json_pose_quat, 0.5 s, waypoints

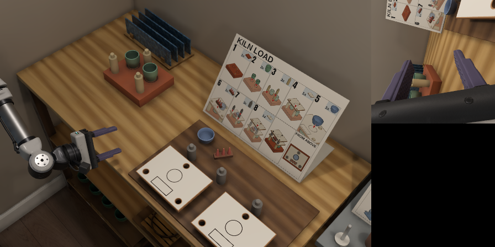R 660 -301 131, 85 -49 -21, -40 -34 -85, 60. Base. Camera 53 -861 1154, 57 30 -77, 45 -89 -1
{"arm": {"position": [0.660, -0.301, 0.131], "rotation": [0.166, -0.548, 0.552, -0.606], "gripper": 0.060}, "base": [0.000, 0.000, 0.000]}

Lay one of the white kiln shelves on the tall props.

{"arm": {"position": [0.588, -0.424, 0.110], "rotation": [0.244, -0.335, 0.686, -0.598]}}
